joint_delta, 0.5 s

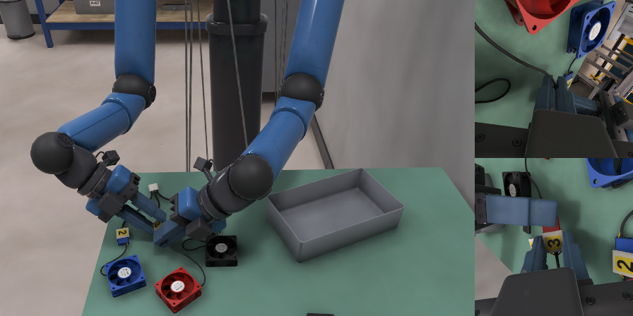R joints 13 12 92 48 -106 -12, 508 -147 41, 5 73 -68, 24 -67 -70, 23. L joints -21 24 73 44 -81 31, 544 -126 35, -1 -73 -68, 20 -67 72, 5. Torso joints 687. Camera 1093 20 631, -80 -1 -60, -2 100 1

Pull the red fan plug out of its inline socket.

R504496505500481499477 L506505496489514498495
